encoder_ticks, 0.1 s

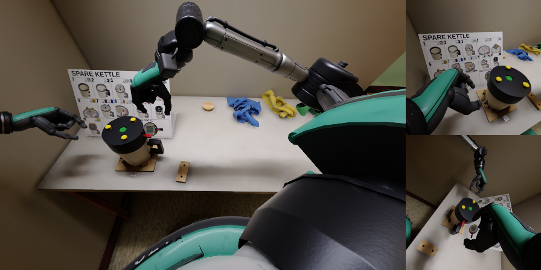R joints 72 57 -56 124 82 -73 11, 416 -96 298, 0 0 -100, 61 79 0, 32, tips 15 14 125, 15 79 125, 6 43 74, -10 40 66, -21 39 60. L joints 75 43 -77 64 127 -59 -18, 573 140 191, -37 -53 -77, -82 57 -1, 20, tips 15 -22 125, 15 -71 125, 6 -43 74, -10 -40 66, -21 -39 60. Torso joints 316. Base. Head -32 48. Camera 91 -42 566, 52 -35 -78, -53 -85 3
2865,2695,1407,3461,2978,1218,2171,32,15,14,125,15,79,125,6,43,74,-10,40,66,-21,39,60,2897,2538,1174,2781,3493,1376,1847,20,15,-22,125,15,-71,125,6,-43,74,-10,-40,66,-21,-39,60,316,0,0,2048,1684,2595

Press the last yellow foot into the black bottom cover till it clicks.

done
